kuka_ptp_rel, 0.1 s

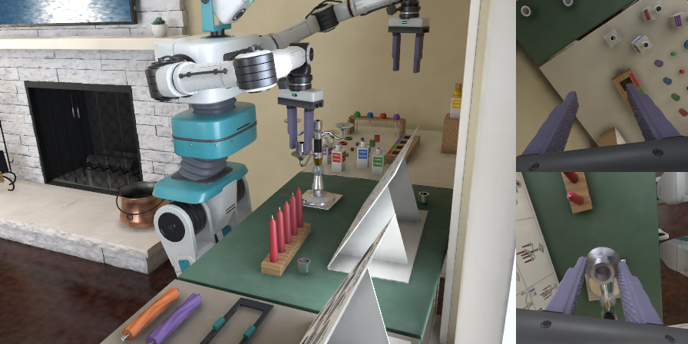R joints 98 17 -90 114 -82 89 -155, 329 -11 1006, -1 0 -100, -95 30 0, 43. L joints 122 50 -111 53 -76 106 -112, 520 480 1159, 0 0 -100, -92 39 0, 70. Torso joints 399. Base. Camera 857 -1291 1426, -44 83 -34, 89 45 -5

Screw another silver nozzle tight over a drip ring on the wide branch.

R: PTP_REL {A1 -0.02, A2 0.00, A3 0.01, A4 -0.07, A5 0.06, A6 0.01, A7 -0.22}
